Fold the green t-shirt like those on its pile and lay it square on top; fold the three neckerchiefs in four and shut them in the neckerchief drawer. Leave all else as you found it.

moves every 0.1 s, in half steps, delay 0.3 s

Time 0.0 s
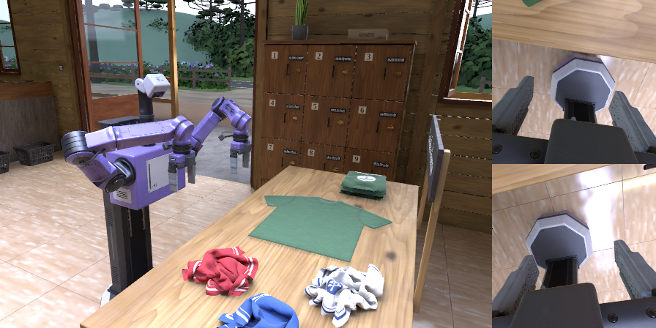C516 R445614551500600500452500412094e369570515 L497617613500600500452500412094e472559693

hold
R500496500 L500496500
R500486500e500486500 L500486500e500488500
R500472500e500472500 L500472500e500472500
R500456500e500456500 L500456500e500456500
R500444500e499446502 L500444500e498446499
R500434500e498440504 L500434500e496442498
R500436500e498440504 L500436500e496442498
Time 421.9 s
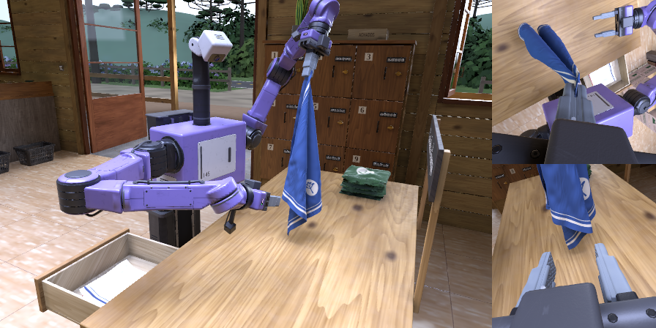C516 R520595480556534575580500440050e405576438 L549511527477593471419465452002e535510606

hold
hold
hold
hold
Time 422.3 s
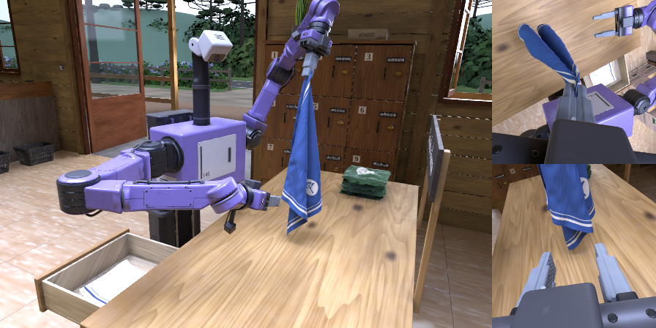C516 R520595480556534575580500440050e405576438 L549511527477593471419465452002e535510606

hold
hold
hold
hold
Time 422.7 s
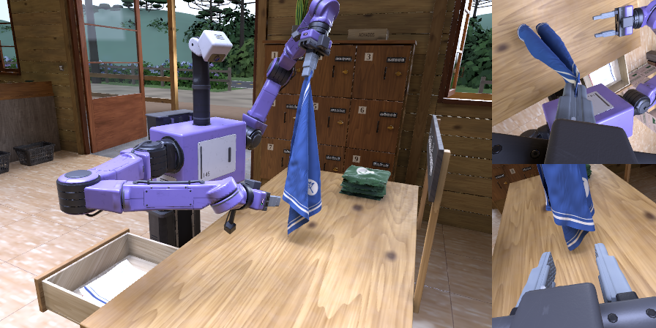C516 R520595480556534575580500440050e405576438 L549511527477593471419465452002e535510606

hold
R498508528504504495500
R496514556510508492496
R495522579517510488500
R494522585517512486500
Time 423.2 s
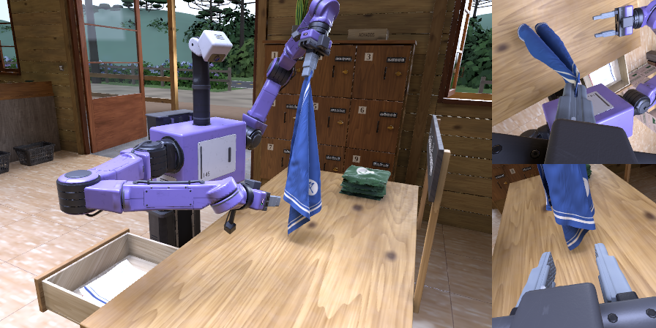C516 R520595481557534575580500440050e405576438 L549511527477593471419465452002e535510606

R493524587518512484500
R493524587518512484496
R493524587517512486500
R497522584517514486500
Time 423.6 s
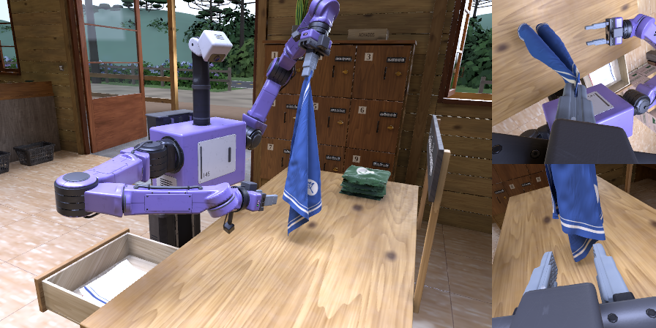C516 R520599494563522574576499435046e403578439 L549511527477593471419465452002e535510606

R505518575517514486500
R514516566516512485500
R522514557514512484500
R526512554514512484500
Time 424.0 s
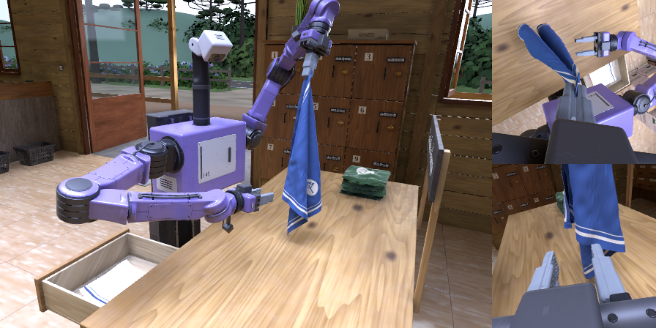C516 R519602508570509571571500430042e404583439 L549511527477593471419465452002e535510606

R527510552514512484500
R526508549513512486500
R524506539509510489500
R522504530
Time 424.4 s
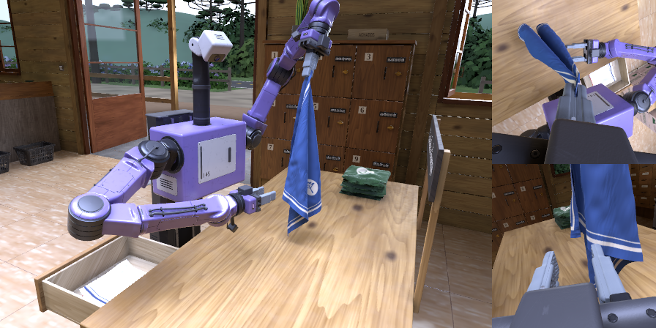C516 R523604516574499567567500426042e408592439 L549511527477593471419465452002e535510606

R521502521
R520500518
R514500513
R507500508
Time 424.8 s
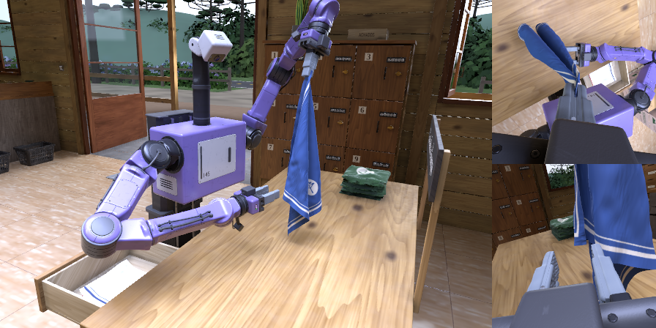C516 R527605523577491563564499423042e414608444 L549511527477593471419465452002e535510606

R503500503
hold
hold
R507500503
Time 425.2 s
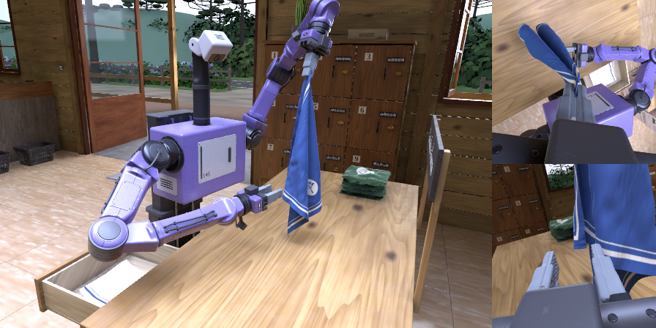C516 R529605524577491563564500423042e416609444 L549511527477593471419465452002e535510606

R516500509
R520500514
R524498515
R523498517
R523498517
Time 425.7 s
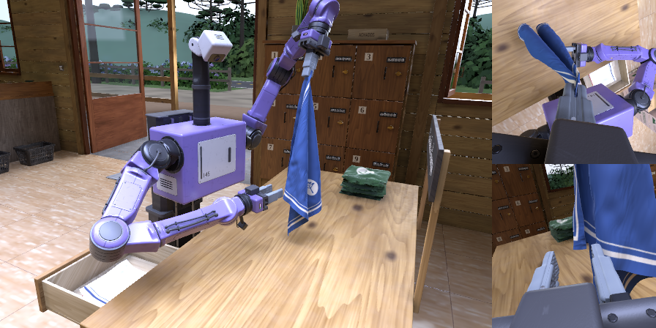C516 R530605525577491563564499423042e417610444 L549511527477593471419465452002e535510606

R522498519
R521496521
R520498518
R518498517
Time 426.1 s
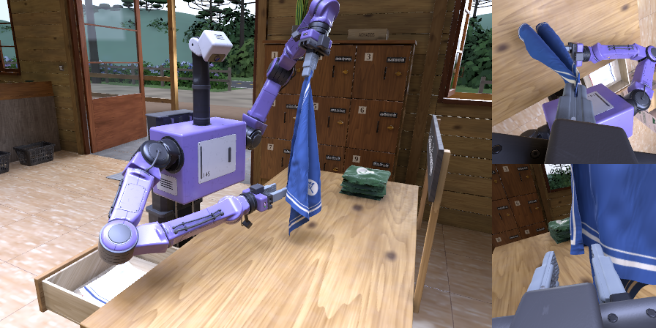C516 R534605528577491563564500423042e424613445 L549511527477593471419465452002e535510606

R517498516
R515498516
R510498511
hold
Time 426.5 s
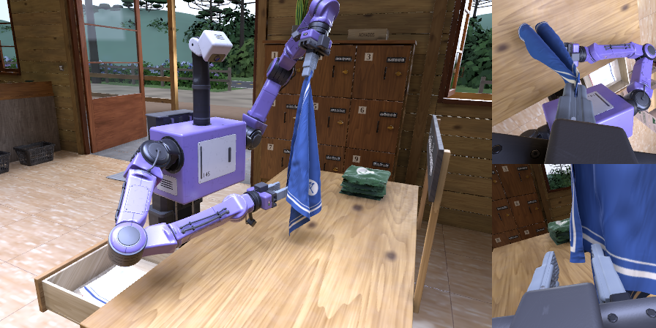C516 R537605530577491563564500423042e428614445 L549511527477593471419465452002e535510606

hold
hold
hold
hold
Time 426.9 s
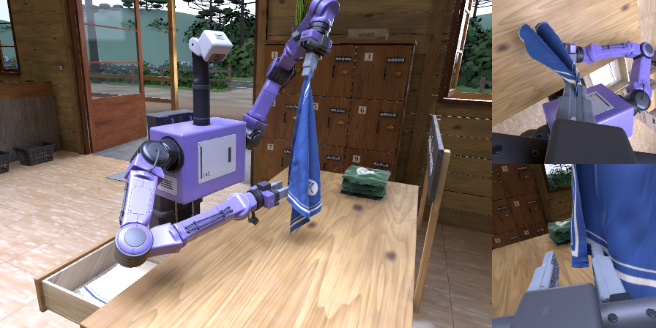C516 R539605532577491563564500423042e431615446 L549511527477593471419465452002e535510606

hold
hold
hold
hold
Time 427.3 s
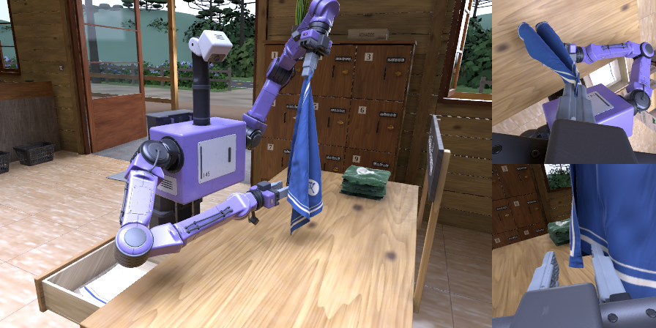C516 R539605532577491563564500423042e431615446 L549511527477593471419465452002e535510606

hold
hold
hold
hold
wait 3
